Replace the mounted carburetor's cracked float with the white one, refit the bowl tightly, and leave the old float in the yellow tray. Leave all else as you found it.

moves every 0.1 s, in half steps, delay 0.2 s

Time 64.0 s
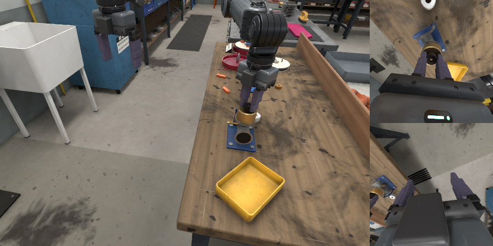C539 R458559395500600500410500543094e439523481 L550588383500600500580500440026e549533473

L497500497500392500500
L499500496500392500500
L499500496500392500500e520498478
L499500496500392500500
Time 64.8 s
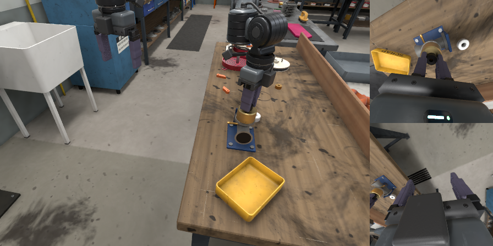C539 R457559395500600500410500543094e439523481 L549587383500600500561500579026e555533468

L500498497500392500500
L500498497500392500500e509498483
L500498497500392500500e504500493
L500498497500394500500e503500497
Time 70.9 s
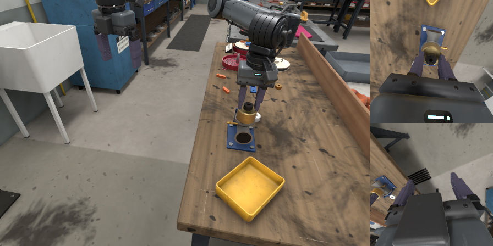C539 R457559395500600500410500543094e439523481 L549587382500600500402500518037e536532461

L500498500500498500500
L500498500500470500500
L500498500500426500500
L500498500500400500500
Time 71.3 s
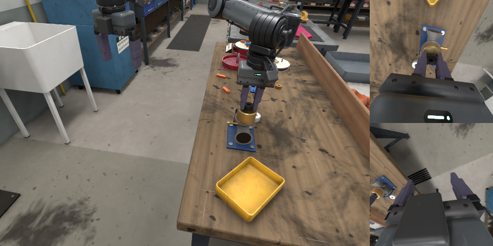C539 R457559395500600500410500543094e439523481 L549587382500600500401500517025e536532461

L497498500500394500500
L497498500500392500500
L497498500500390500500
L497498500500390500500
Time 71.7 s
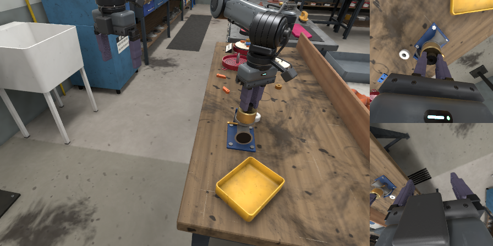C539 R458559395500600500410500543094e439523481 L550587382500600500412500452025e539533466

L497498500500392500500
L496498498500392500500
L496498498500392500500
L496498498500392500500
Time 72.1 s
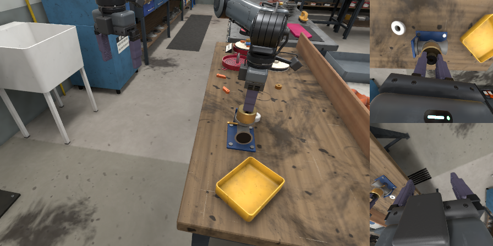C539 R458559395500600500410500543094e439523481 L550587383500600500487500401025e543533471

L497498497500392500500
L497498497500390500500
L497498497500390500500
L496498496500392500500
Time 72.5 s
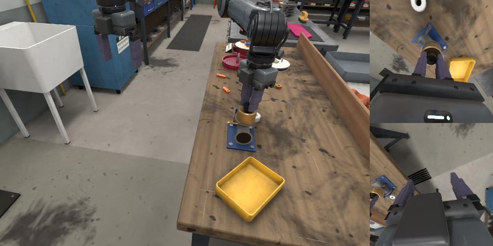C539 R458559396500600500410500543094e439523481 L550587383500600500565500424025e546533473

L496498496500392500500
L499498496500392500500
L499498496500392500500
L499498496500390500500
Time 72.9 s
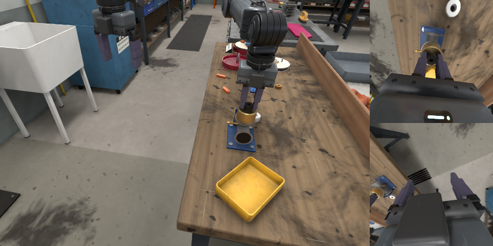C539 R458559396500600500410500543094e439523481 L550587383500600501599500487025e549533473

L499498496500390500500
L499498496500392500500
L499498496499392499500
L500498497499392499500
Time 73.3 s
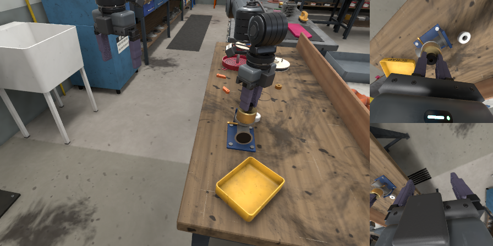C539 R457559395500600500410500543094e439523481 L549587383500600501569500572025e553533471

L500498497500392500500
L500498497500392500500
L500498497500392500500
L500498497500392500500
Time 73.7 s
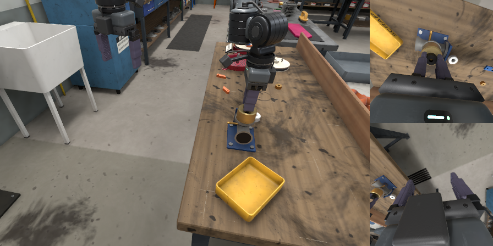C539 R457559395500600500410500543094e439523481 L549587383500600500493500600025e556533467

L501498499500392500500
L500498500500392500500e515496483
L500498500501392499500e509498492
L500498500501392499500e504500499
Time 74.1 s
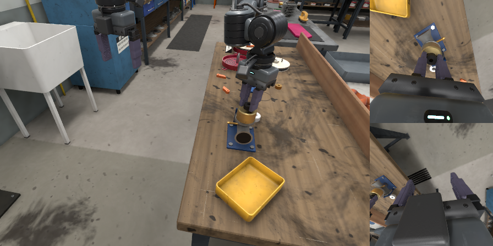C539 R457559395500600500410500543094e439523481 L549587382499600500428500570025e559532463

L500498500500392500500e504500499
L500498500500420500500e503500497
L497498500500466500500
L497498500500492500500
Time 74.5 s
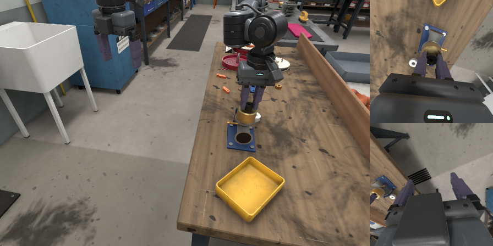C539 R458559395500600500410500543094e439523481 L550587382500600500401500487025e560532462

hold
L497498500500500500512
hold
hold
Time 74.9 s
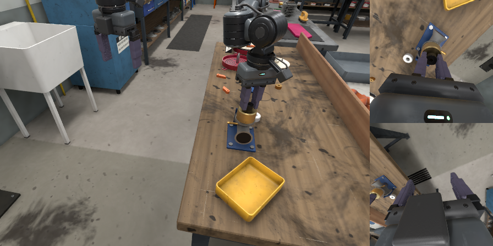C539 R458559395500600500410500543094e439523481 L550587382500600500402500478025e560532462

hold
L501500501500502500500
L501502501500530500500
L500500500500574500500
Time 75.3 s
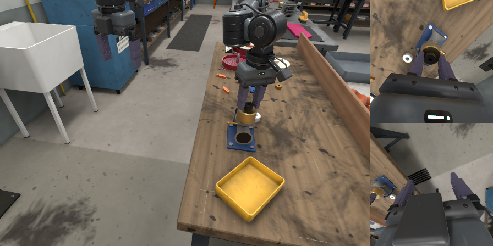C539 R457559395500600500410500543094e439523481 L549587382500600500402500479037e560532462

L500500500500602500500
L500500500500608500500
L500500500500608500500
L500500500500608500500
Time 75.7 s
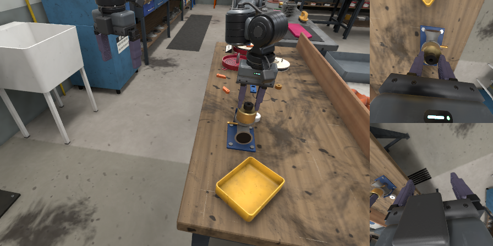C539 R457559395500600500410500543094e439523481 L549587382500600500411500545037e557533466

L500500500500608500500
L500500500500608500500
L500500500499608501500
L500500500499606501500
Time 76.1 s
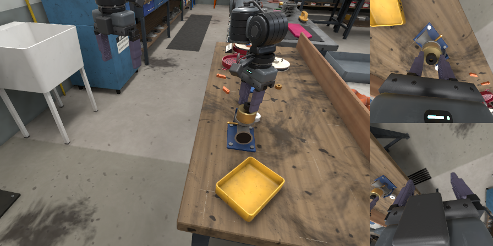C539 R457559395500600500410500543094e439523481 L549587382500600501474499597037e554533470

L500500500500606500500
L501500499500608500500
L501500499500608500500
L499500501500608500500
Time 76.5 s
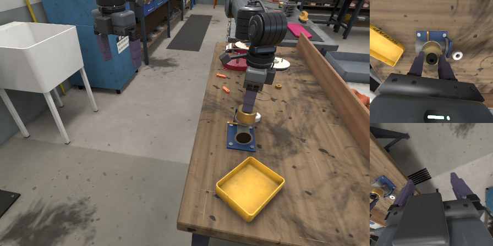C539 R457559395500600500410500543094e439523481 L549587382500600500554500584037e550533472

L500500500500608500500
L500500500500608500500
L500500500501608501500
L500500500500608500500
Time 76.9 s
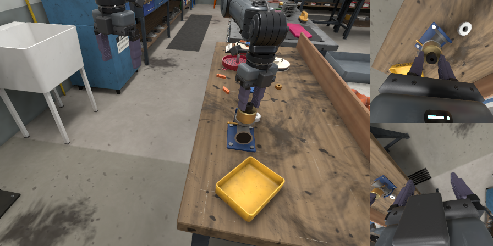C539 R457559395500600500410500543094e439523481 L549587382500600500596500527037e548533473

L500500500500606500500
L500500500500606500500
L500500500500608500500
L500500500500608500500
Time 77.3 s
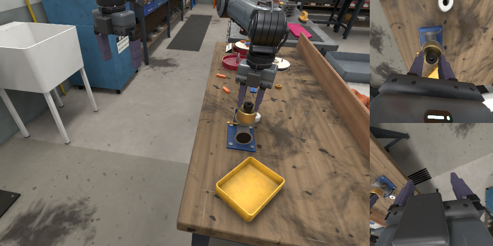C539 R457559395500600500410500543094e439523481 L549587382500600500585500447037e544533472

L500500500500608500500e478498477
L500500500500608500500
L499498499500608500500
L500500500500608500500
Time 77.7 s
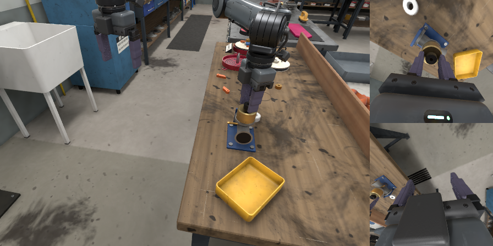C539 R457559395500600500410500543094e439523481 L549587382500600500518500402037e540533468

L500500500501608501500
L500500500500606500500
L499500499500608500500e497500494
L501500501501608499500e503502503
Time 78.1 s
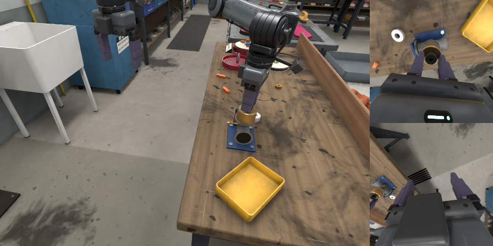C539 R457559395500600500410500543094e439523481 L549587382499600500431499427037e535532461

L501500501500608500500e500500500
L500500500499608501500e499500499
L500500500500580500500
L500500500500534500500
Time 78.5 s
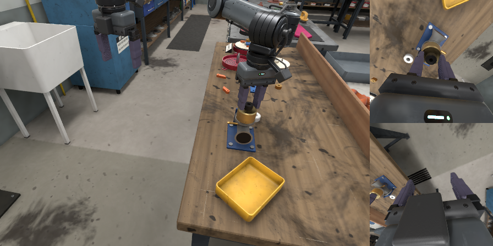C539 R457559395500600500410500543094e439523481 L549587382500600500400500502037e535532462

L499498499500508500500
L500500500
L500500500500498500463
hold
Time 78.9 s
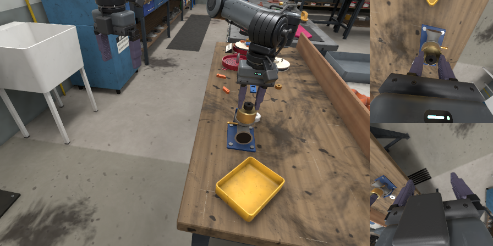C539 R457559395500600500410500543094e439523481 L549587382500600500402500518037e535532461

hold
hold
hold
hold
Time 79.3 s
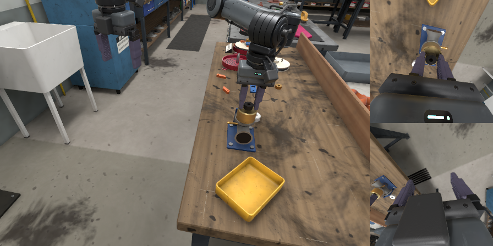C539 R458559395500600500410500543094e439523481 L549587382500600500401500517025e535532461

hold
L499500499500472500500
L499500499500428500500
L499500499500400500500
L499500499500392500500
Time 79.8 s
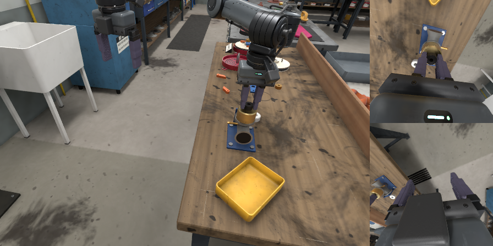C539 R458559395500600500410500543094e439523481 L549587382500600500400500500025e536532462

L499500499500392500500
L499500499500392500500
L497500500500392500500
L497500500500392500500
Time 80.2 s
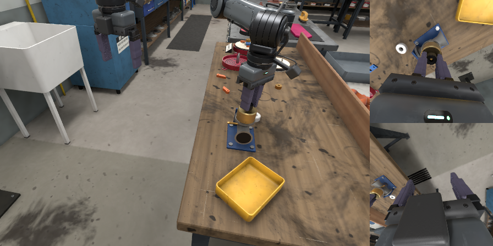C539 R458559395500600500410500543094e439523481 L550587382500600500432500427025e539533468

L497500497500392500500
L497500497500392500500
L497500497500392500500
L497500497500392500500
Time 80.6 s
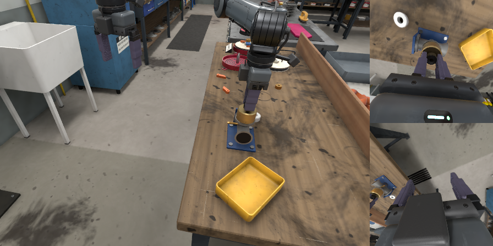C539 R458559396500600500410500543094e439523481 L550587383500600500509500400025e543533471

L497500497500392500500
L497500497500392500500
L497500497500392500500
L497500497500392500500
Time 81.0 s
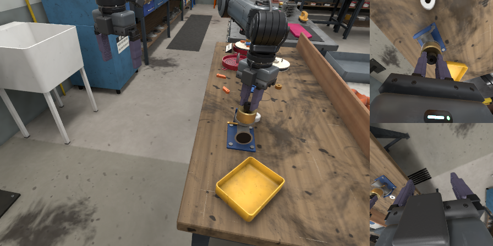C539 R458559396500600500410500543094e439523481 L550587383500600500580500439025e547533473

L499500496500392500500
L499500496500392500500
L499500496500392500500
L499500496500392500500
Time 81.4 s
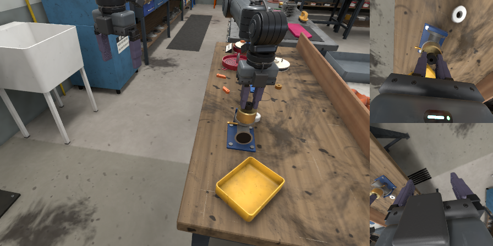C539 R457559396500600500410500543094e439523481 L549587383500600500598500518025e550533473

L499500496500392500500
L499500496500392500500
L500500497500392500500
L500500497500392500500
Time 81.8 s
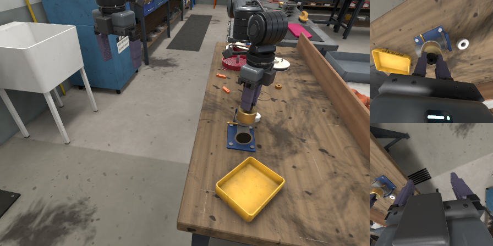C539 R457559395500600500410500543094e439523481 L549587383500600500561500579025e553533471

L500500497500392500500
L500500497500392500500
L500500497500392500500
L500500497500392500500
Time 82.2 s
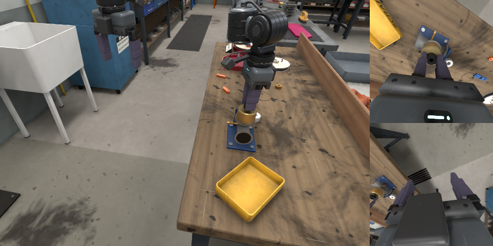C539 R457559395500600500410500543094e439523481 L549587383500600500473500596025e558533466

L499500499500392500500e510498482
L499500499500392500500e504498493
L499500499500392500500e500500497
L499500499500392500500e500500500
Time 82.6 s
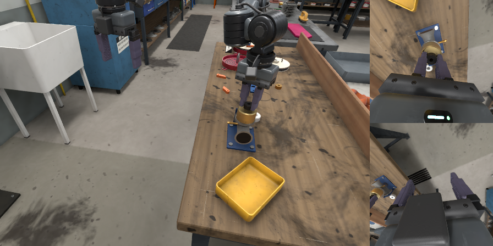C539 R458559395500600500410500543094e439523481 L549587382500600500416500554025e561532462

L499500499500420500500
L499500499500464500500
hold
hold
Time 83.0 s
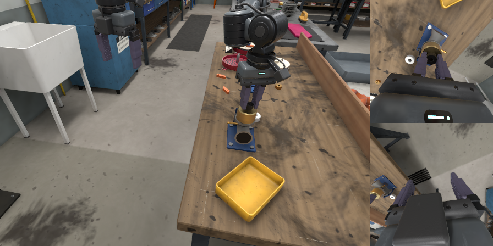C539 R458559395500600500410500543094e439523481 L550586382500600500402500482025e561532462

L499500499500502500512
hold
hold
hold
hold
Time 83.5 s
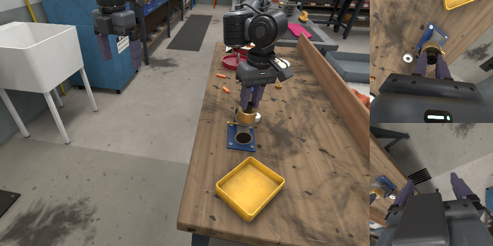C539 R457559395500600500410500543094e439523481 L549586382500600500402500478036e561532461

hold
L500500500500512500500
L500500500500552500500
L500500500500590500500
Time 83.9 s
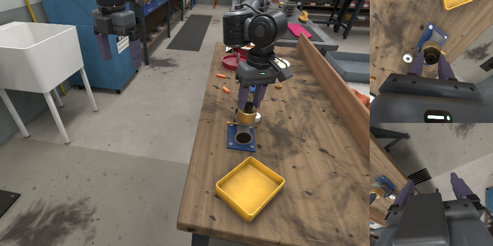C539 R457559395500600500410500543094e439523481 L549586382500600500402500480037e561532461

L500500503500604500500
L500500500500608500500
L500500500500608500500
L500500500499608501500
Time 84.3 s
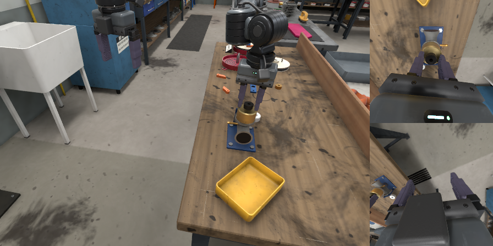C539 R457559395500600500410500543094e439523481 L549586382500600500411500545037e559533465

L500500500500608503500
L500500500500608500500
L500500500500608500500
L500500500500608500500
